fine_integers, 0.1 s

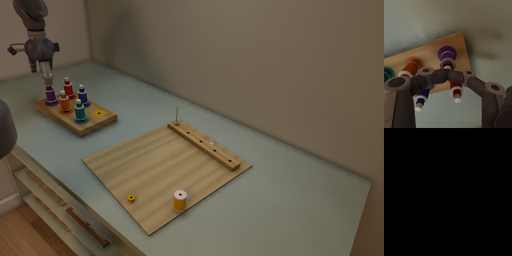R 569 445 127, 1 0 -100, 47 88 0, 0, tips 0 -12 157, 30 125 157, 0 8 160, -30 124 157. Base. Camera -55 -521 606, 76 37 -53, 49 -87 8
56930,44469,12678,7603,30420,39,0,0,-1160,15722,3034,12455,15704,0,786,15951,-3034,12440,15717,0,0,0

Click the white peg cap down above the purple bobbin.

56843,44442,10937,7617,30452,-27,40,0,-1165,15667,3034,12259,15899,0,395,15797,-3034,12257,15852,-8,0,-1
